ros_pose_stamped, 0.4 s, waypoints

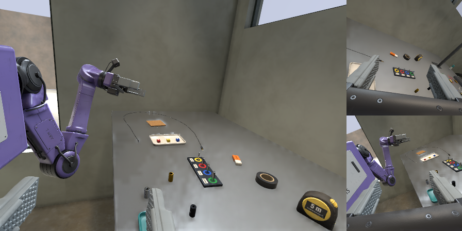R 356 -164 207, 0 100 -7, 99 -1 -16, 94. L 397 393 228, 93 -34 -13, -27 -89 38, 94. Camera 387 -294 326, 21 94 -27, 98 -19 10
right_pose: {position: {x: 0.3563, y: -0.1644, z: 0.2066}, orientation: {x: -0.556, y: -0.475, z: -0.441, w: 0.520}}
right_gripper: {position: 0.0940}
left_pose: {position: {x: 0.3968, y: 0.3929, z: 0.2282}, orientation: {x: 0.751, y: 0.014, z: 0.615, w: 0.239}}
left_gripper: {position: 0.0940}

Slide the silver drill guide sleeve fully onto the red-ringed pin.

right_pose: {position: {x: 0.3564, y: -0.1645, z: 0.1591}, orientation: {x: -0.556, y: -0.475, z: -0.442, w: 0.520}}
left_pose: {position: {x: 0.3969, y: 0.3929, z: 0.1807}, orientation: {x: 0.751, y: 0.014, z: 0.615, w: 0.239}}
